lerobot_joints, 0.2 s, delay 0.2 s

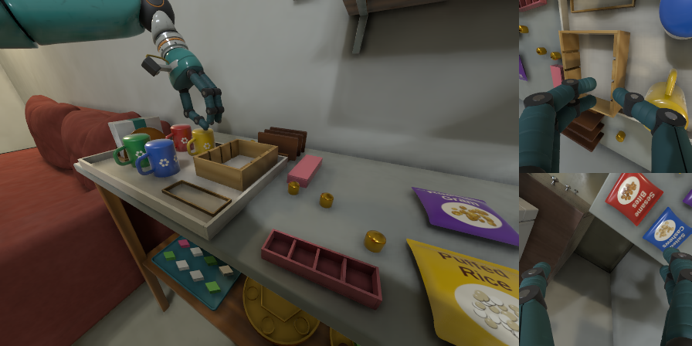R joints -5 144 28 110 -47 68 165, 426 -276 221, -1 -1 -100, 64 77 -1, 126, tips 0 -75 146, 12 74 147, -12 74 147. L joints 2 79 29 104 110 -89 -66, 375 426 113, 9 -49 -86, -18 85 -50, 18, tips 0 17 144, 12 -18 145, -12 -18 145. Torso joints 415. Base. Head 44 28. Camera 166 63 193, 64 61 -47, 69 -72 0
{"right_j1.pos": -4.9, "right_j2.pos": 143.8, "right_j3.pos": 28.4, "right_j4.pos": 109.9, "right_j5.pos": -46.8, "right_j6.pos": 67.5, "right_j7.pos": 165.4, "right_grip.pos": 100, "right_thumb_x.pos": 0.0, "right_thumb_y.pos": -74.9, "right_thumb_z.pos": 145.6, "right_index_x.pos": 11.5, "right_index_y.pos": 73.7, "right_index_z.pos": 146.7, "right_middle_x.pos": -11.5, "right_middle_y.pos": 73.7, "right_middle_z.pos": 146.7, "left_j1.pos": 2.2, "left_j2.pos": 78.8, "left_j3.pos": 28.6, "left_j4.pos": 104.4, "left_j5.pos": 109.7, "left_j6.pos": -89.2, "left_j7.pos": -66.5, "left_grip.pos": 14, "left_thumb_x.pos": 0.0, "left_thumb_y.pos": 17.1, "left_thumb_z.pos": 143.8, "left_index_x.pos": 11.5, "left_index_y.pos": -18.2, "left_index_z.pos": 145.2, "left_middle_x.pos": -11.5, "left_middle_y.pos": -18.0, "left_middle_z.pos": 145.3, "t1.pos": 414.9, "forward.pos": 0.0, "left.pos": 0.0, "turn_left.pos": 0.0, "pan.pos": 43.9, "tilt.pos": 28.0}

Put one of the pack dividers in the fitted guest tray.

{"right_j1.pos": -5.1, "right_j2.pos": 143.8, "right_j3.pos": 28.4, "right_j4.pos": 109.9, "right_j5.pos": -46.8, "right_j6.pos": 67.4, "right_j7.pos": 165.4, "right_grip.pos": 100, "right_thumb_x.pos": 0.0, "right_thumb_y.pos": -74.9, "right_thumb_z.pos": 145.6, "right_index_x.pos": 11.5, "right_index_y.pos": 73.6, "right_index_z.pos": 146.8, "right_middle_x.pos": -11.5, "right_middle_y.pos": 73.6, "right_middle_z.pos": 146.8, "left_j1.pos": 28.5, "left_j2.pos": 87.1, "left_j3.pos": -0.5, "left_j4.pos": 99.9, "left_j5.pos": 110.5, "left_j6.pos": -86.4, "left_j7.pos": -35.7, "left_grip.pos": 4, "left_thumb_x.pos": 0.0, "left_thumb_y.pos": 6.9, "left_thumb_z.pos": 141.6, "left_index_x.pos": 11.5, "left_index_y.pos": -9.8, "left_index_z.pos": 143.6, "left_middle_x.pos": -11.5, "left_middle_y.pos": -8.6, "left_middle_z.pos": 143.7, "t1.pos": 415.5, "forward.pos": 0.0, "left.pos": 0.0, "turn_left.pos": 0.0, "pan.pos": 43.9, "tilt.pos": 28.0}
